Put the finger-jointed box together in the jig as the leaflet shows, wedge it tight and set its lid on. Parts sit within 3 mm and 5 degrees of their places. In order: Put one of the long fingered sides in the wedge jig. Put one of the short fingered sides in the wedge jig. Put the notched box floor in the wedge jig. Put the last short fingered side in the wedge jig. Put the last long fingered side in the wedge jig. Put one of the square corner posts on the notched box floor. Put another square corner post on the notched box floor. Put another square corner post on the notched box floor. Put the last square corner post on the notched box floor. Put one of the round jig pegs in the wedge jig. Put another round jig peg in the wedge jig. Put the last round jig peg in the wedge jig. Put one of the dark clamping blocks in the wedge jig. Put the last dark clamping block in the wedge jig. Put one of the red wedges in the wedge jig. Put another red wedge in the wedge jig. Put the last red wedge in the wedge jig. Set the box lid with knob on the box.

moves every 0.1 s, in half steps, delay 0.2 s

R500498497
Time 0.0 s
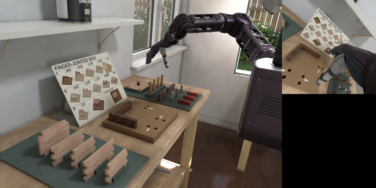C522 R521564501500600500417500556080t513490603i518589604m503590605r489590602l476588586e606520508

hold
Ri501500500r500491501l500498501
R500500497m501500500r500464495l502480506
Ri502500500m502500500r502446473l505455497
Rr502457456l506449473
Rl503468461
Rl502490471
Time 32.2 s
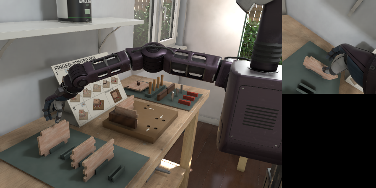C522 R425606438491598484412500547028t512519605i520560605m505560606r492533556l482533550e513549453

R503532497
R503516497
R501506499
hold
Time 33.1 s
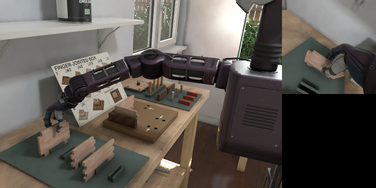C522 R425614438491598484412500547027t513520605i520559605m505559606r492533556l482533550e513553453

Rt500505500i500495500m500494500
Rt500505500i500495500m500494500
Rt500505500i500495500m500494500
Rt500505500i500495500m500494500
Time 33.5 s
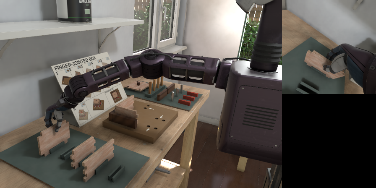C522 R425614438491598484412500547012t513527605i520552605m505551606r492533556l482533550e513553453

Rt500505500i500495500m500494500
Rt500501499i500495500m500499499
Ri500495500
Rt501510497i499497499m500495497r500500499
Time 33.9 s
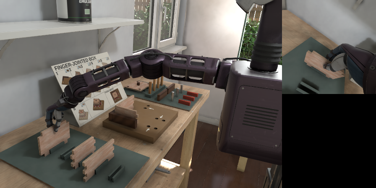C522 R425614438491598484412500547006t513529606i520548606m505547607r492533556l482533550e513553453

Rt501516495i498496497m500492497r500500498l501500498
Rt502520493i498494496m500491496r500500497
Rt502518494i498493497m499491496
R501488496r500500498l500500498
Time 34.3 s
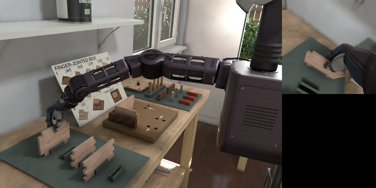C522 R425614438491598484412500547004t513530605i520547605m506547606r492533554l482533548e513553453

R501472496m499490495r500500498
R501442499i499492497r500500498l500500498
R506412503
R520394512501500501500r500500498l500501498
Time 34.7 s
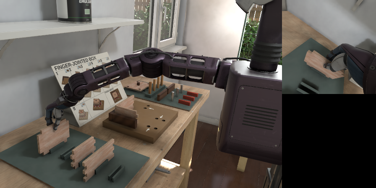C522 R425610438491598484412500547004t513531605i520547605m505547606r492533551l482533546e513550453

R539398523503500503500
R560418542503500506500t501517494r500500498l500501498
R578448558504500507500e567434589
R592472566504500507500e578446594
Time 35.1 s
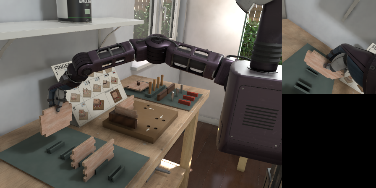C522 R431591443489598486412497547004t513530605i520547605m506547606r492533549l482534544e519537463

R598486569504500507500r499501499l500501499e584462592
R598490569504500507500e588476588
R598492569506500509500e594486582
R598492569506500509500e599494576
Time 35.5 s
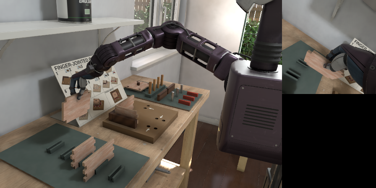C522 R446587455484598488412491547004t513530605i520547605m506547606r492534548l482535543e531530477

R598494569506500509500r500501499
R597494568504500507500e609528572
R597494571506500509500
R592496575506500509500
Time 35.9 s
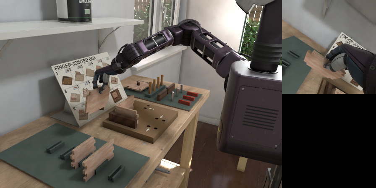C522 R465585468477597492413483547004t513530605i520547605m505547606r491535547l482535543e550528492

R589498578507500510500e624556547
R587502580507500510500
R584504586507500513500
R578504583507500513500
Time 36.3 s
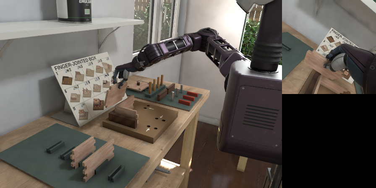C522 R484585486470595496415475546004t513530605i520547605m505547606r492535547l482535543e579540505

R577506582507500513500
R561520563507500510500
R540544542506500509500
R515568519504500507500
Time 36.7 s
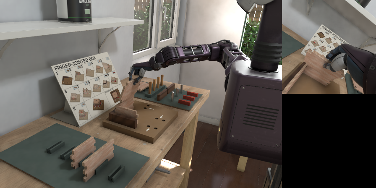C522 R497586500462593500417466545004t513530605i520547605m505547606r492535547l482535543e596549506

R500584503504500507500
R494582494503500506500
R494568491501500504500
R496542493
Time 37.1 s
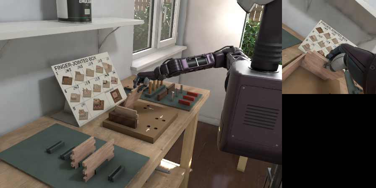C522 R500601504457590503419461543004t513530605i520547605m505547606r492535547l482535543e602555505

R499520496501500501500
hold
hold
hold
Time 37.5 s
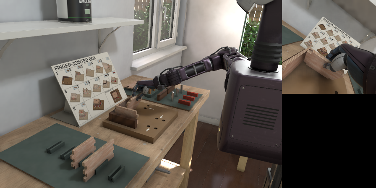C522 R500607503456590503419459543004t513530605i520547605m505547606r492535547l482535543e600556506

R492504497501498499500
R486512497504496499500
R484516498
R490512501
R496506499t501516494i498493497m499489494r500501500
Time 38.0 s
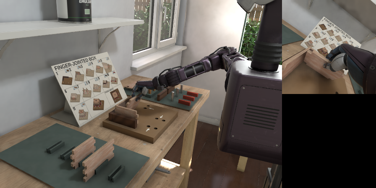C522 R498608503457590504419459541004t513530605i520547605m505547606r492535547l482535543e597555506

hold
hold
hold
R503502497t501513496i499495498m499492496
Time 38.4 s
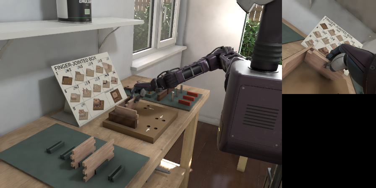C522 R497610504457590504418459541004t513530605i520547605m506546605r492536547l482535543e596555506

R504504496t500504499i500498500m500497499
R507506496t500499500i500501500m500501500
R509510494t500497500i500503500m500503500
R509512494t500496500i500505500m500505500
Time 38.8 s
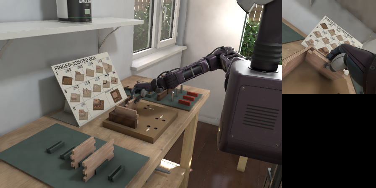C522 R497610503457590504418459541005t513530605i520548605m505546605r492536547l482535543e597555506

R509512492t500485499i500516500m500518499r500500501l500499503
R510514490t500485499i500515500r500498505
R513518490t500489499m500512500r500499504l501498505
R516524490l500500503
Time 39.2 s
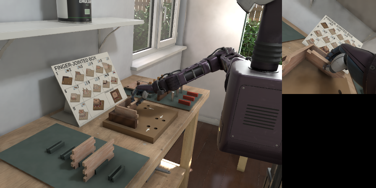C522 R500613502457590504419459541026t513520605i520558606m506558605r492536548l482535544e598556506

R517528489r500500502l500500502
R517530489l500500501
R513532490t500501500r500500502l500500501
R511532492r500500502l500500501
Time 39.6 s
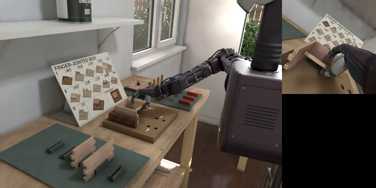C522 R502617501457590504419459541040t513512604i520565605m506566605r492535552l482534548e599557506

R509530492l500500501
R510524493r500500502
R513516490
R517508489t499501500
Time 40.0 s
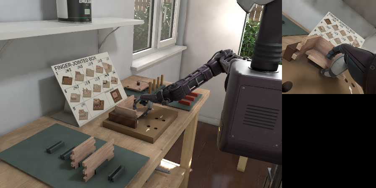C522 R505624499457590504419459541040t513513604i520565605m506566605r492534554l482534549e598559506

R520502486
R523500486
R521500488
R513498490
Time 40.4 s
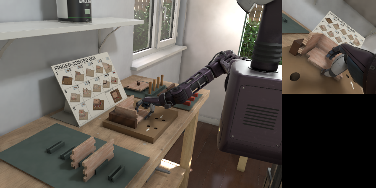C522 R508625498457590504419459541039t512513604i520565605m506566605r492534555l482534549e600560505

hold
hold
hold
hold
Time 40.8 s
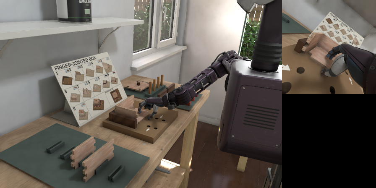C522 R511625496457590504419459541039t512513604i520565605m506566605r492534555l482534549e602560505

hold
R500500500
hold
hold
R500500497
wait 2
R499482499500500494500t500505500i500495500m500494500l501499501
R497460500499498487500
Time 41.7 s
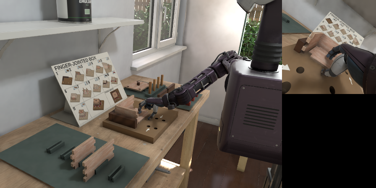C522 R511625497457590504419459541039t512513604i520565605m506566605r492534555l482534549e602560505

R494432500496496479500t501501500i500499500m500499500
R493414496496496473500t501506499i500497499m499498499r500500499l500500499
R482412479496496470500t501500500i500499500r500499500l500501500
R470426457496496470500t500505499i500496499m500495499r500500499l500500499
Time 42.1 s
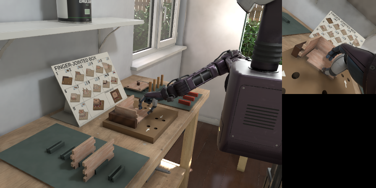C522 R510617497465594502415468541032t513517604i520562605m506562606r492534556l482533550e605558505

R451452433499498476500t500509498i500495499m500494498r500500497l500500498
R438480416502502482500t501513497i500493499m500494498
R432500404504504487500t500496501i500502501m500503501r500500501l500500501
R428508400504504490500r500500502
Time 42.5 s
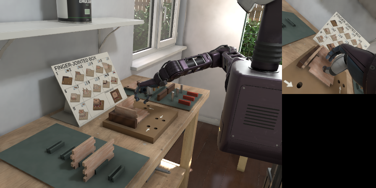C522 R504604488482598500410484540019t513524603i520557604m505556604r492534553l482533548e597554506

R428510400504504490500i500505501
R429510401504504490500r500500501e356486461
R431510400506504492500e357468444
R431508400506502492500e361448426
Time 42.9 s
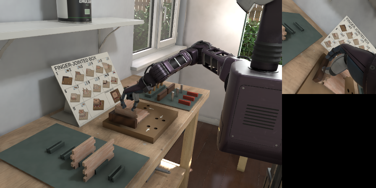C522 R489606467491600504410490542028t513519604i520560605m505560605r492534555l482533550e562550503

R429508399506502492500e368436410
R432510401504504490500e381442395
R431508403506504492500e396460390
R432506401506504492500e407472381
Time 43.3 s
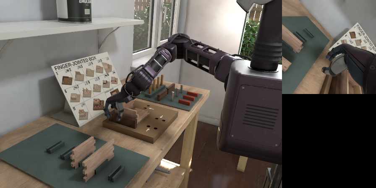C522 R475608449497600507410494544029t513518604i520560605m505560605r492534555l482533550e536540486

R434508403506504492500e422488386
R434508403504504493500
R443506416504502493500
R457506436503502494500
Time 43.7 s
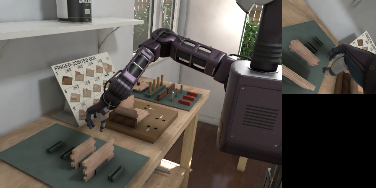C522 R462610431504599511411498546029t513518604i520560605m505560605r492534555l482533550e520537463

R475502463
hold
hold
hold
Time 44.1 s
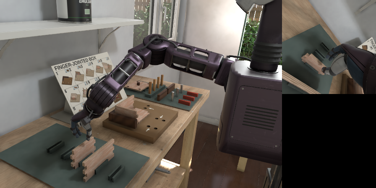C522 R456611422507599512412500547029t513518604i520560605m505560605r492534555l482533550e515540453

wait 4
R503498497
hold
hold
R501500499
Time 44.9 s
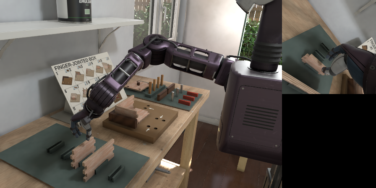C522 R456611422506599512412500547029t513518604i520560605m505560605r492534555l482533550e515540454

R501510499
R501522499
R503536497
R503544497e494524494
R503542497e494520491
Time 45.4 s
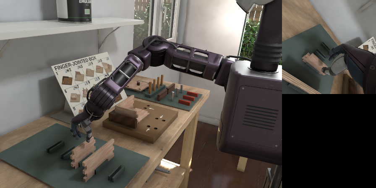C522 R456614422506599512412500547029t513518604i520560605m505560605r492534555l482533550e514543453

R501532499
R501516499
hold
hold
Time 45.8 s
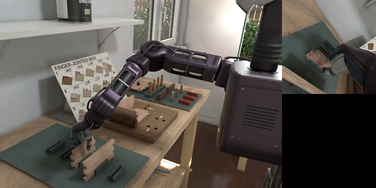C522 R456621422506599512412500547029t513518604i520560605m505560605r492534555l482533550e513546452

hold
Rt500505500i500495500m500495500
hold
Rt500505500i500495500m500495500
Rt500504500i500495500m500495500
Rt500504500i500495500m500495500
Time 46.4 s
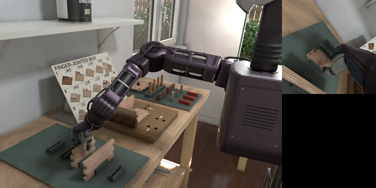C522 R456621422506599512412500547021t513522604i520556605m505556605r492534555l482533550e513546452

Rt500504500i500494500m500495500
Rt500504500i500494500m500495500
Rt500504500i500494500m500495500
Rt500504500i500494500m500495500
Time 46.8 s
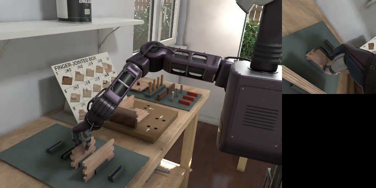C522 R456621422506599512412500547010t513527604i520550606m505550605r492534555l482533550e513546452

Rt500501499i500498499m500499499
Rt500507498i499496498m500497498r500500499
Rt501513496i498493497m500495497r500500497l500500498
Rt501515495i498492497m499493497l501500498
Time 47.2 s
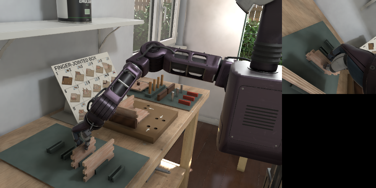C522 R456621422506599512412500547006t513528605i520547607m505547606r492534555l482533550e513546452

hold
R500488497t501514495i498490496m499492497r500500498l501501498
R500472497r500500498
R501442499r500500498l500500498
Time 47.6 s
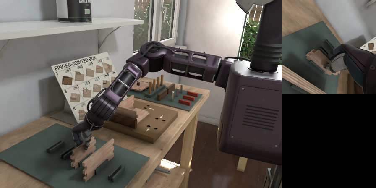C522 R456621422506599512412500547004t513530604i520547606m505547605r492534553l483533548e513546452

R501410499
R506392506500496497500r500500498l500500498e522420512
R513388516499492496500e532408516
R525406540499484493500e543420542
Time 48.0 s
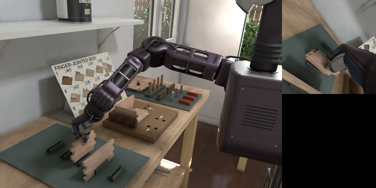C522 R456612422506599512412500547004t513530604i520546606m505547605r492534551l482533546e515541454

R539434563500474489500r500501498l500501498
R546466581499466484500
R551484587497462483500
R554494590497462483500
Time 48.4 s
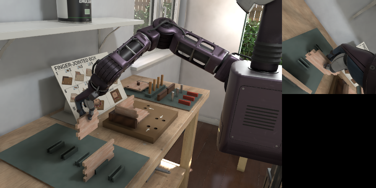C522 R460594429509599512408504538004t513530604i520546606m505547606r492534549l482534544e523526461

R555498588499462484500t502515495m500493496r499501499l500501500
R552498588499462484500
R552498588500460483500
R552498588499460484500
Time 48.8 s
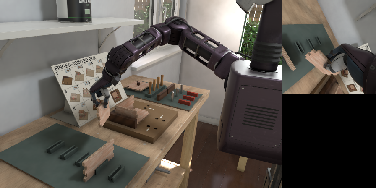C522 R472592449517597515402516510004t513530604i520546606m505546605r492535547l482535543e540527484

R555500588499460487500
R555500588499460490500
R557504590499458493500
R557506590497458497500e583534542
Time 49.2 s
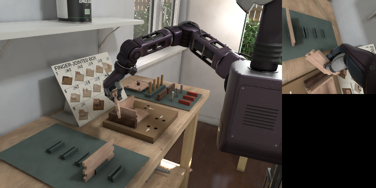C522 R481592464521596518404524487004t513530604i520546606m506546605r491536547l482535543e551531493

R557508587496458501500e582534535
R555508586494458503500e582536529
R554510584493458507500e576538524
R554512584493460510500
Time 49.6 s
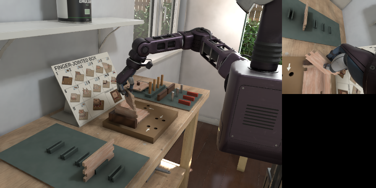C522 R493593484516596521413524457004t513530604i520546606m506546605r491536547l482535543e571539503

R555514583493460510500
R555514583493460510500
R554514584493458510500
R550516583494460511500
